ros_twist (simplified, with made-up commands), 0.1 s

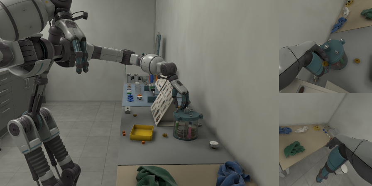R 460 -386 1298, -1 1 -100, 75 -67 -1, 119, tips 21 -14 152, 30 130 154, 6 130 155. L 748 327 966, 0 1 -100, -89 46 0, 18, tips 22 -40 152, 33 -78 154, 9 -80 154. Base. Camera 953 -1176 1417, -29 93 -24, 95 30 1

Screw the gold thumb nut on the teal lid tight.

right_twist: {linear: {x: 0.000, y: 0.000, z: 0.000}, angular: {x: 0.00, y: 0.00, z: 0.00}}
right_gripper: {position: 0.119}
right_thumb: {thumb_x: 0.000, thumb_y: 0.000, thumb_z: 0.000}
right_index: {index_x: 0.000, index_y: 0.000, index_z: 0.000}
right_middle: {middle_x: 0.000, middle_y: 0.000, middle_z: 0.000}
left_twist: {linear: {x: -0.006, y: -0.008, z: -0.001}, angular: {x: 0.00, y: 0.03, z: 0.90}}
left_gripper: {position: 0.005}
left_thumb: {thumb_x: 0.009, thumb_y: 0.063, thumb_z: 0.011}
left_index: {index_x: 0.002, index_y: -0.037, index_z: 0.009}
left_middle: {middle_x: 0.000, middle_y: -0.018, middle_z: 0.010}
cmd_vel: {linear: {x: 0.000, y: 0.000}, angular: {z: 0.00}}
